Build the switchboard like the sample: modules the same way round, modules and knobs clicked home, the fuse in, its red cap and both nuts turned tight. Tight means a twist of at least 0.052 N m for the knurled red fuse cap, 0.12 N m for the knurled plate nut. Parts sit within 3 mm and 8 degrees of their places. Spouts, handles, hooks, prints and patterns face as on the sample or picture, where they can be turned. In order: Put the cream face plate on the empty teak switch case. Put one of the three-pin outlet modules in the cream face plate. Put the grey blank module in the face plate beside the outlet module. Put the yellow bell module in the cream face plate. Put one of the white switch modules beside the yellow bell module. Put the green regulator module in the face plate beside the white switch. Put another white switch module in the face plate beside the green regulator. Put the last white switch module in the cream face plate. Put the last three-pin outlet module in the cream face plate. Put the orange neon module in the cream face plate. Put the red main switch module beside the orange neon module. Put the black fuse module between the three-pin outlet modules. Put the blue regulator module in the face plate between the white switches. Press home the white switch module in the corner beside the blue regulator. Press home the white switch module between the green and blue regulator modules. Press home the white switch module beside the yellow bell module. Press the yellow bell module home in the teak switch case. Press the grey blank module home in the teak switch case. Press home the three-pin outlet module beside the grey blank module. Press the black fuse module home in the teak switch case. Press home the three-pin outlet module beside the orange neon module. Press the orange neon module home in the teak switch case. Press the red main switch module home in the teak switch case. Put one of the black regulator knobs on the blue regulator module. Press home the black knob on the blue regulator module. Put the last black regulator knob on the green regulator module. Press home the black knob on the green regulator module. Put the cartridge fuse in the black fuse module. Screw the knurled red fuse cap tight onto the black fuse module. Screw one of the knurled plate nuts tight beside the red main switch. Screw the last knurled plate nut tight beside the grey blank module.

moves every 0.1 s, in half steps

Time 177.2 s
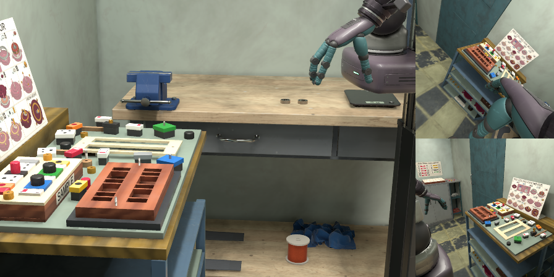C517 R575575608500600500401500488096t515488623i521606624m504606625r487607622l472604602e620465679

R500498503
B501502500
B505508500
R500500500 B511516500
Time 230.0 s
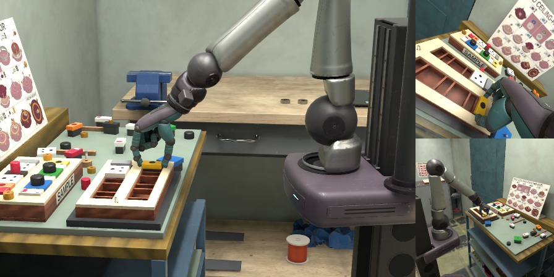C517 R470621600499600500400499510024t516520624i514573625m507545563r490543556l478542551e565512609

R501494501t500497500i500503500
Rt500496500i500505500
Rt500495500i501505500m500499505r500498504l500498504
R500496503m500498507r500499504l500499503
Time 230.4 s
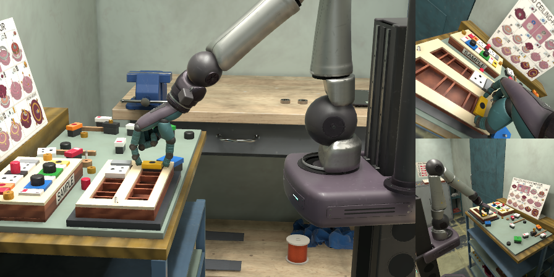C517 R470620600499600500400499510031t516515624i515578625m507544564r490542557l478541552e565512609

R502488504t499498500m500499509r500498507l501498506
R499478507500496500500m500500506l501499504
R497470516500488500500m500501504r500500504l500500503
R490466526500480500500r500500502l500500502
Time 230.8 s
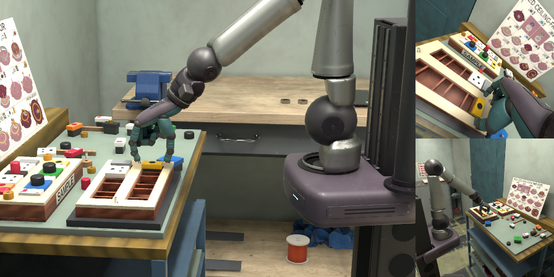C517 R470618601499600500400499507034t515513624i515580625m507543573r490541563l478539557e567512609

R486468536500474500500r500500502
R484476542500470500500m500500501
R483486546500466500500l501500501
R480494549500462500500r500500501
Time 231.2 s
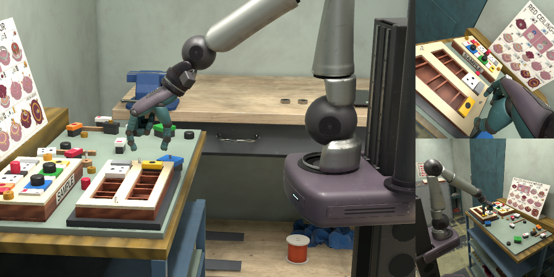C517 R468613607500600500400500491034t515513624i515580625m507544574r490541565l478539559e567512609

R477496549500460500500
R477496552500458500500
R468496574500442500500
R458498600499424501500
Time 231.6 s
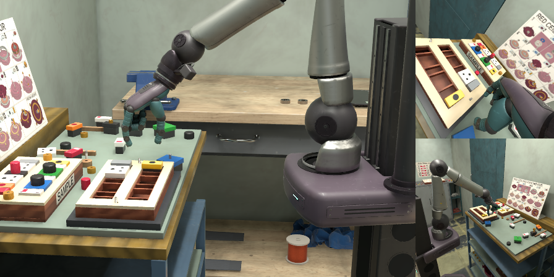C517 R463613616501600500406501466034t515513624i515580625m506544574r490541566l479539559e560512613

R448498620499408501500
R446500629499402501500e381552616
R447500630499400501500
R450502630500400500500
